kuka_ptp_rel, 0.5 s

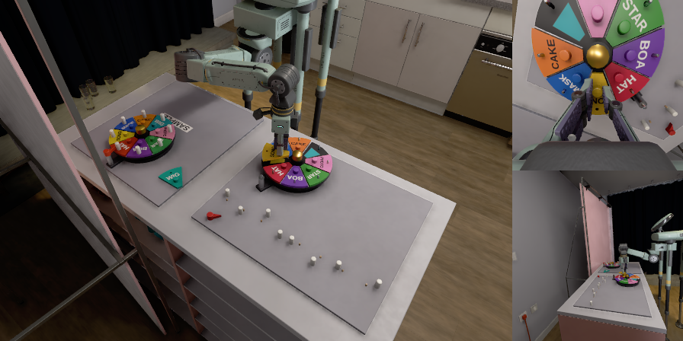R joints 5 107 -77 99 110 -100 -21, 554 357 99, 0 0 -100, 88 48 0, 15. Torso joints 600. Base. Camera 1250 801 855, -54 -43 -72, -61 79 -1

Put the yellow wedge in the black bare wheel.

PTP_REL {A1 0.06, A2 -1.22, A3 -0.88, A4 0.70, A5 -1.28, A6 0.78, A7 -0.37}
GRIP(0.5)
